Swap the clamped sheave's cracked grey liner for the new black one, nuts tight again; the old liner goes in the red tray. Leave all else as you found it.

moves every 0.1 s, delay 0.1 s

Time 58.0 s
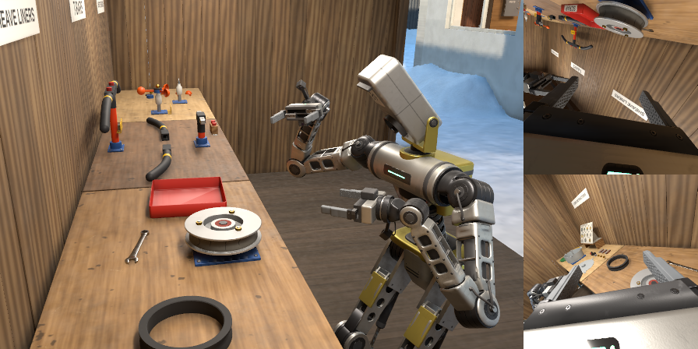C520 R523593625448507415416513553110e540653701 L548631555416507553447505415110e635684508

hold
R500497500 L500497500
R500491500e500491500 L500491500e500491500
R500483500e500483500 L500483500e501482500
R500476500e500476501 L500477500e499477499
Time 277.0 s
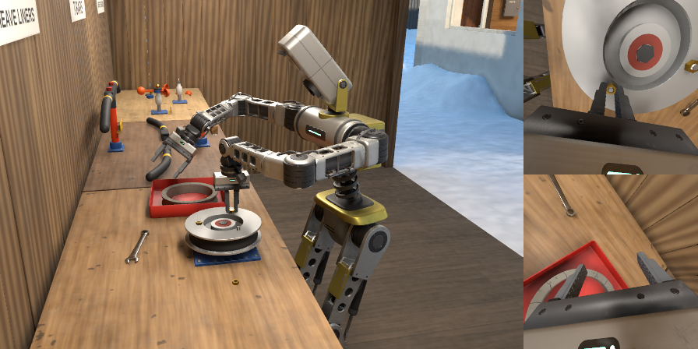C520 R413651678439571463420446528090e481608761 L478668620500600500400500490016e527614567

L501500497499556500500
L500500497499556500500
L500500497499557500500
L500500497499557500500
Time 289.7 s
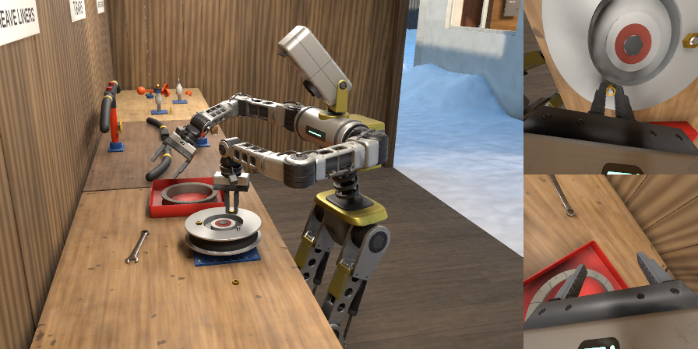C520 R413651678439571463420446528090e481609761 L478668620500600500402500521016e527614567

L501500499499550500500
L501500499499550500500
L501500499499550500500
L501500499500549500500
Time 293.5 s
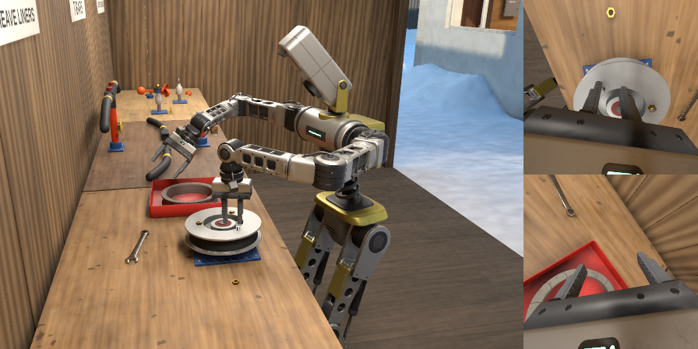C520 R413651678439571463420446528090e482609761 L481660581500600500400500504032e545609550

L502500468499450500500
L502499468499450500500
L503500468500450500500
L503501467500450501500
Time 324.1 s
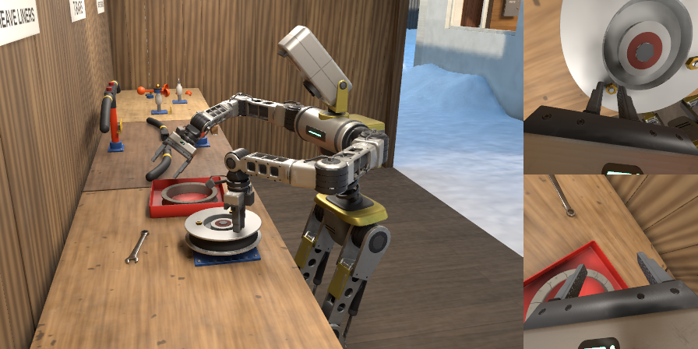C520 R413651678439571463420446528090e481609761 L485668588500600501536499593025e546611549

L500500500500464500500
L500500500500454500500
L500500500500450500500
L500500500500448500500e499496500
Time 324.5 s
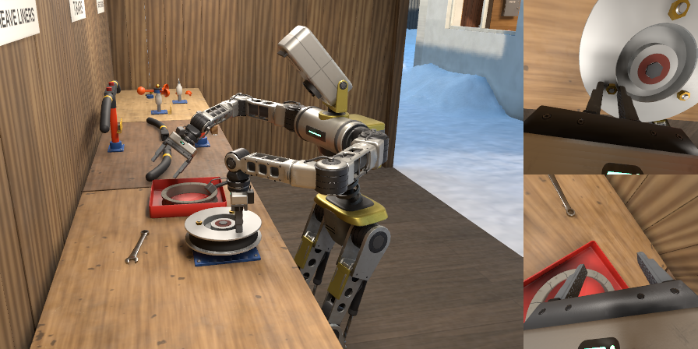C520 R413651678439571463420446528090e481609761 L485668588500600501482499598025e546612549

L500500500500448500500
L500499500500448500500
L501500500500447499500
L500500500500447499500
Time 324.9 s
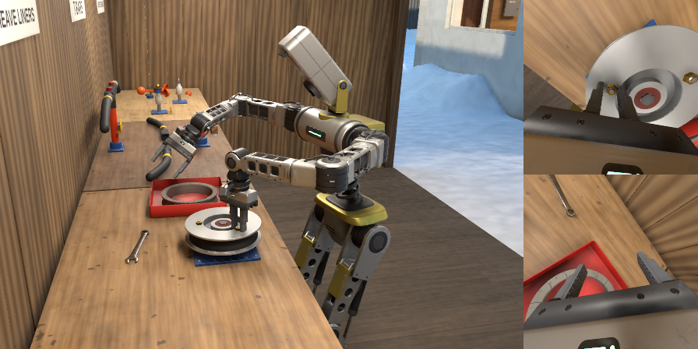C520 R413651678439571463420446528090e481609761 L485668588500600500418500557025e546611549

L500500501500447500500
L500500500500448500500
L500500500500448500500
L500500500500447500500
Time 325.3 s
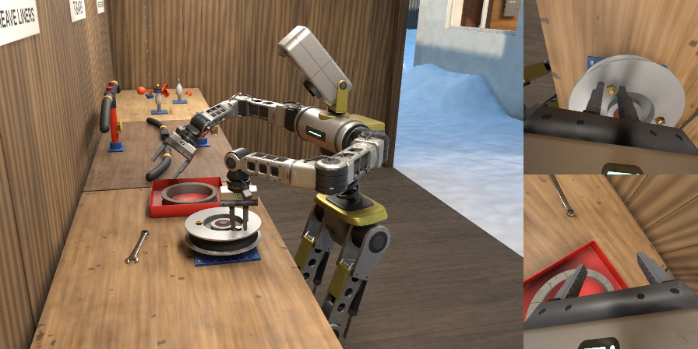C520 R413651678439571463420446528090e481609761 L485668588500600500402500482025e546611549

L500500500500447500500
L500500500500448500500e499496500
L500500500500448500500
L500500500500447500500
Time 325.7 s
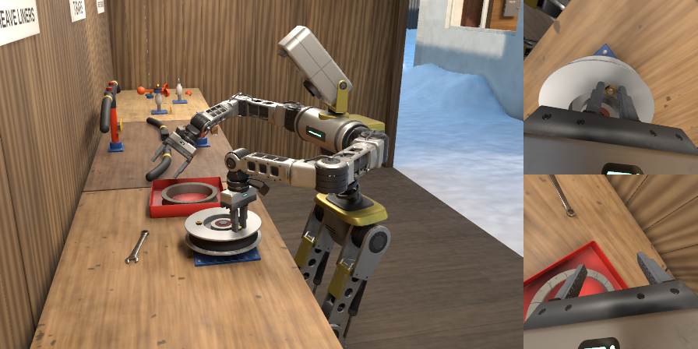C520 R413651678439571463420446528090e481609761 L485668588500600500444500417025e546611549

L500500500500447500500
L500500500500448500500
L500500500500448500500
L500500500500452499500
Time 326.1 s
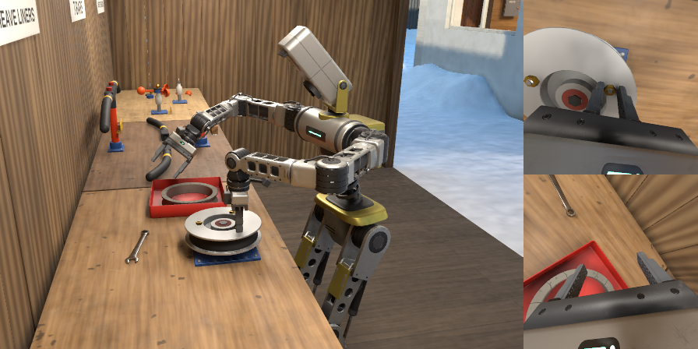C520 R413651678439571463420446528090e481609761 L485668588500600500519500402025e546611549

L500500500500459499500
L500500500500475500500
hold
hold
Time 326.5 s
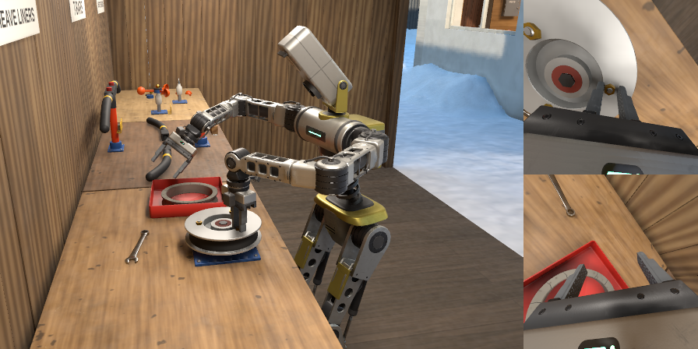C520 R413651678439571463420446528090e481609761 L485668588500600500564500423025e546612549

L500500500500500500475
hold
hold
hold
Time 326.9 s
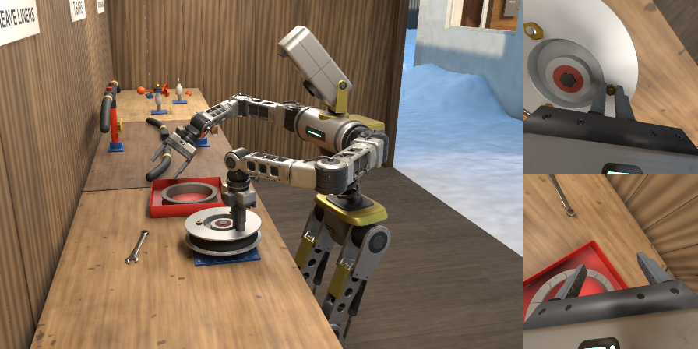C520 R413651678439571463420446528090e482609761 L485668588500600501564501423016e546612549

hold
hold
L501500498500518500500
L501500498500536500500
L501500498499545500500
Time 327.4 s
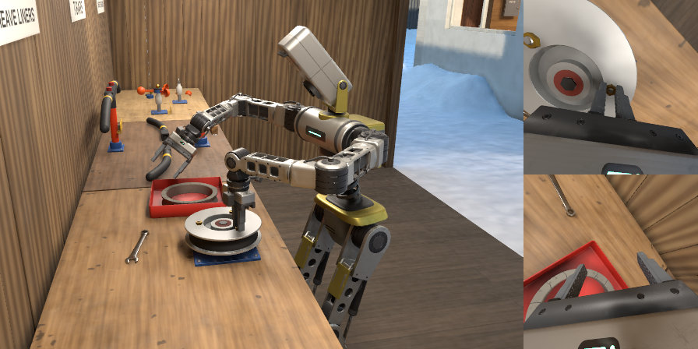C520 R413651678439571463420446528090e481609761 L485668588500600501549501413016e546612549

L501500499499548500500
L501500499500550500500
L501500499500551500500e500498500
L501500499500550500500
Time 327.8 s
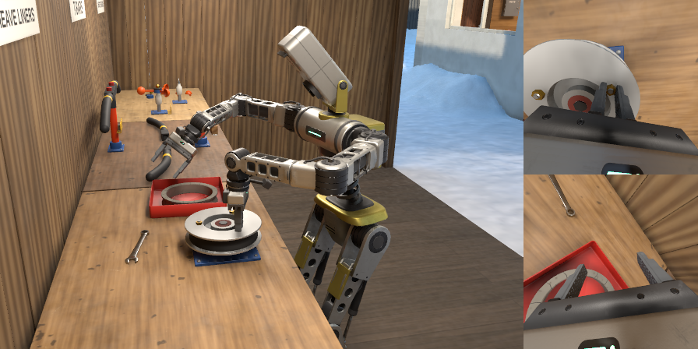C520 R413651678439571463420446528090e481609761 L485668588500600500480500402016e546612549

L501500499500550500500
L501500499500550500500
L501500500500550500500
L501500500500551500500
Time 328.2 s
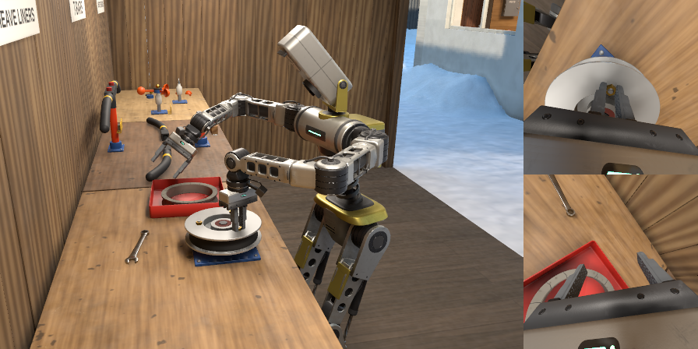C520 R413651678439571463420446528090e481609761 L485668588500600501419500442016e546612549

L501500500500551500500
L501500500500550500500
L501500500500550500500e501496499
L502500500500551500500
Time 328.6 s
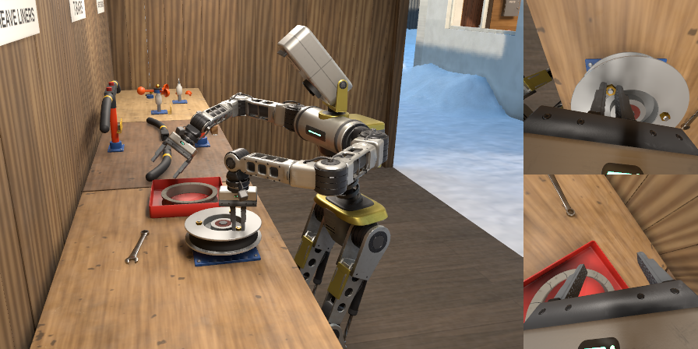C520 R413651678439571463420446528090e481609761 L485668588500600500401500512016e546612549

L502500500500551500500
L502500500500550500500
L502500500500550500500
L502500500500547500500
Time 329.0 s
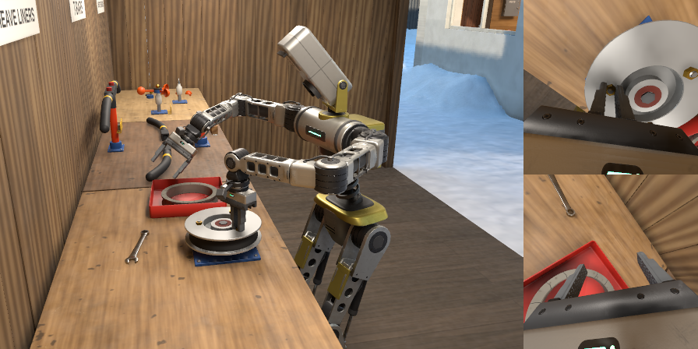C520 R413651678439571463420446528090e481609761 L485668588499600501436499577016e546611549

L502500500500543500500
L503500499500537499500
L503500499499531499500
L503500499499525499500
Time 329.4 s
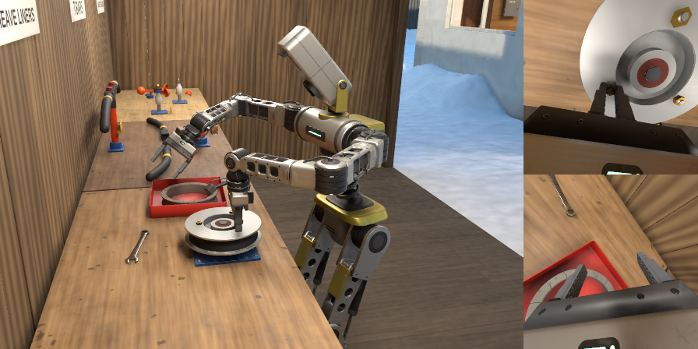C520 R413651678439571463420446528090e481609761 L484668588499600501490499600016e546612549

L503500499500521499500
L503500499500517499500
L503500499499514499500
L502500499499512499500
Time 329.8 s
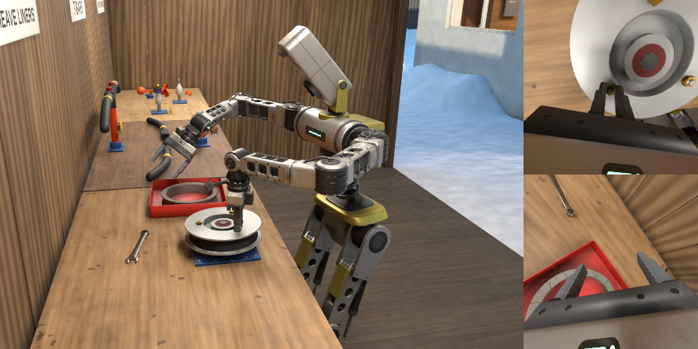C520 R413651678439571463420446528090e481609761 L485668588500600501517499599016e546612549

L502500499499510499500
hold
hold
L500500500500500500500
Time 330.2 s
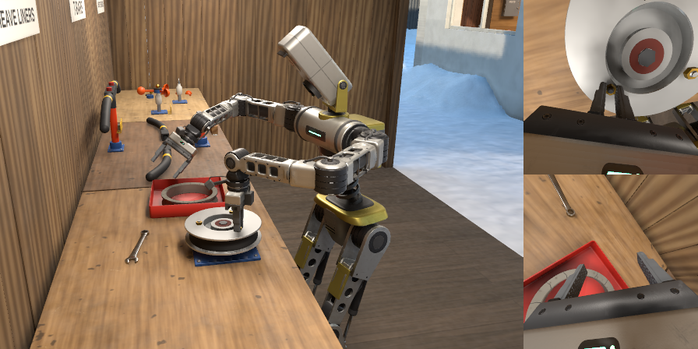C520 R413651678439571463420446528090e481609761 L485668588500600500525500597017e546612549

hold
hold
hold
L500500500500501500515
hold
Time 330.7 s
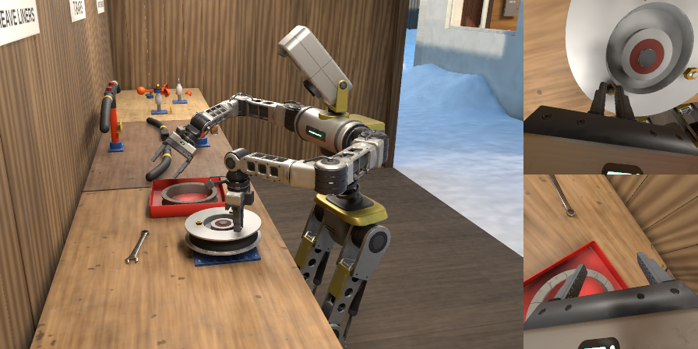C520 R413651678439571463420446528090e481609761 L485668588500600500525500597017e546612549

L500499500
L501490500500502500500
L502479498
L504472489498493502500
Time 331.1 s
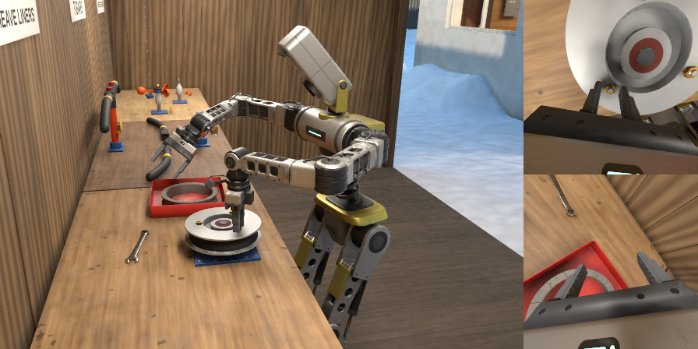C520 R413651678439571463420446528090e481609761 L485666588500600500527500596032e546611549

L506471477495481505538
L509479463494470508500
L511490453493462512500
L512497449493459514500
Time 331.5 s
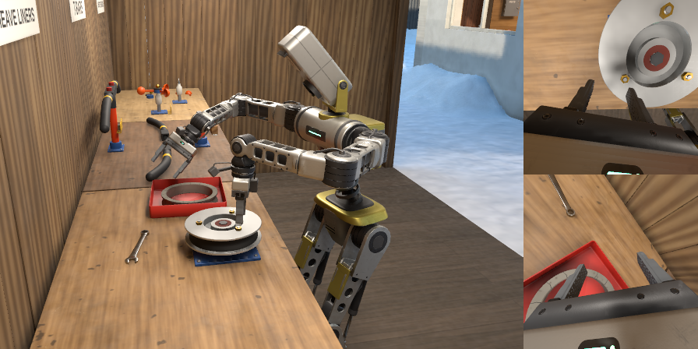C520 R413651678439571463420446528090e481609761 L487655579493600494501506600070e553606545

L512498448495459516500
L512497448497459518500
L512497449498459520500
L512497449499460522500
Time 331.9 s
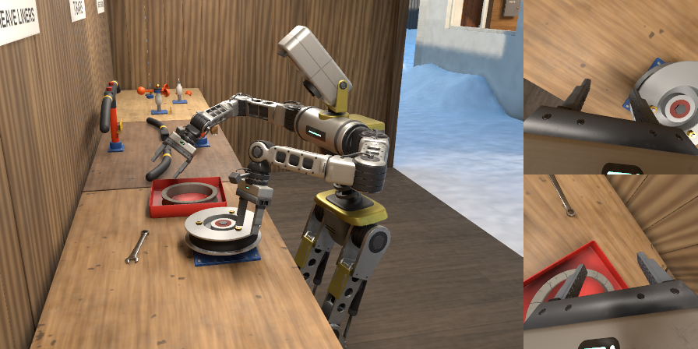C520 R413651678439571463420446528090e482609761 L492654556478595477441506580070e570607539

L512496449501462524500
L513495449502463525500
L513496449503464526500
L511496456504470524500
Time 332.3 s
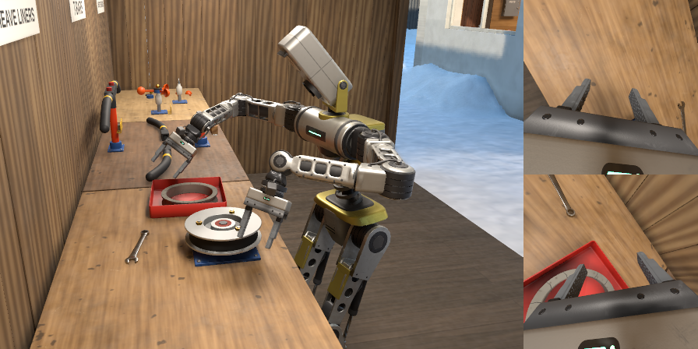C520 R413651678439571463420446528090e482609761 L497652533464585462409477534070e587610537

L509496464504476521500
L506498475503484515500
L503499486502491508500
L501499494501496504500
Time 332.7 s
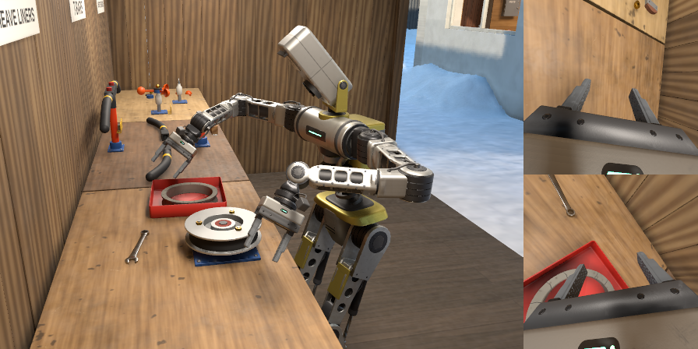C520 R413651678439571463420446528090e482609761 L501651517455575452415448498070e597612538

L501500497500498502500
hold
hold
hold
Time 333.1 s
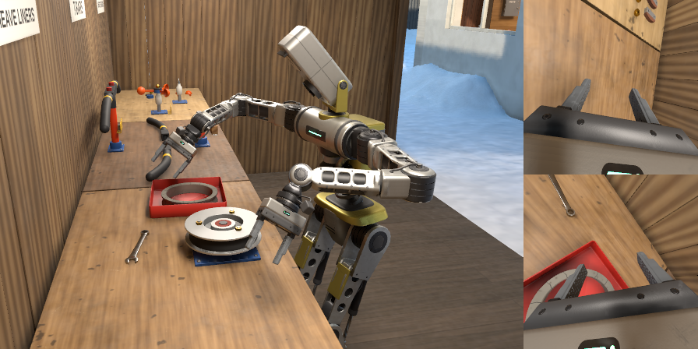C520 R413651678439571463420446528090e481609761 L501651515454574450417445494070e598612538

hold
hold
hold
hold
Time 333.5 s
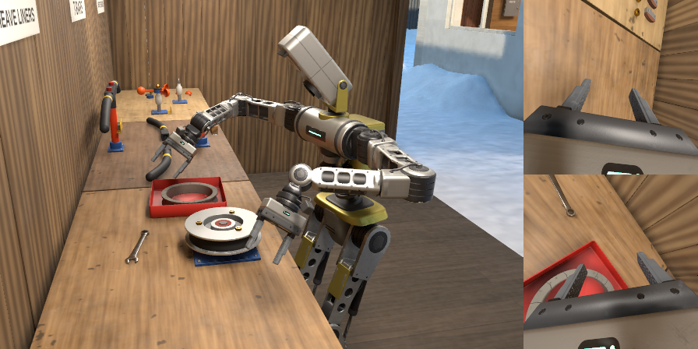C520 R413651678439571463420446528090e481609761 L501651515455574450417445494070e598612538

hold
hold
hold
hold
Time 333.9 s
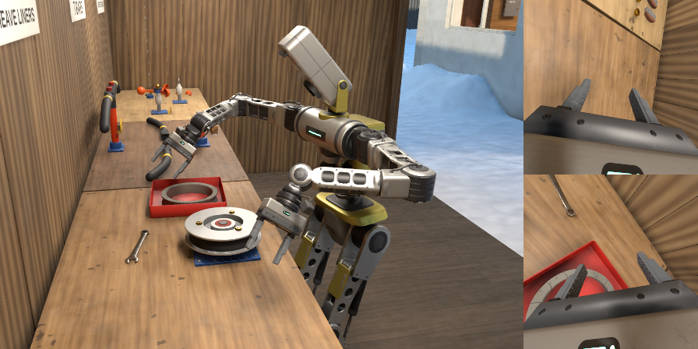C520 R413651678439571463420446528090e481609761 L501651515455574450417445494070e598612538

done
